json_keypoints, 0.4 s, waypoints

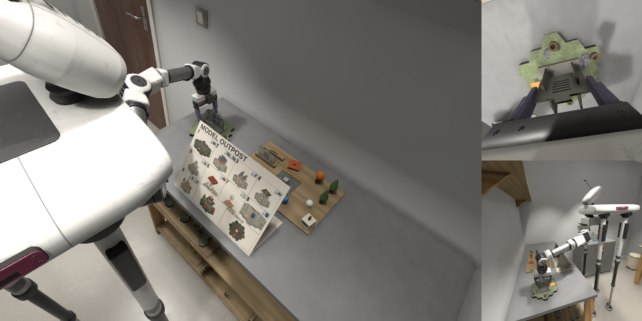R 743 385 86, 3 -18 -98, 100 6 1, 91. Base. Camera 105 -461 931, 49 46 -74, 74 -67 7
{"arm": {"points": [740.3, 407.5, 204.2, 687.8, 381.8, 85.5, 798.9, 388.9, 87.1]}, "base": [0.0, 0.0, 0.000]}

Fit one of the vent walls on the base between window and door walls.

{"arm": {"points": [740.2, 407.8, 186.9, 690.2, 382.4, 68.2, 796.8, 389.3, 69.8]}, "base": [0.1, 0.0, 0.000]}
